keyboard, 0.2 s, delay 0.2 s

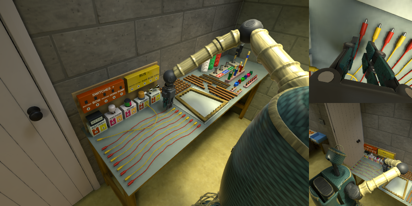R 98 715 860, -1 100 -1, 67 0 -74, 20. Camera 762, 0 63 78, 100 -1 0

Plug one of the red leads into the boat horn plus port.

> a2 f5 w2
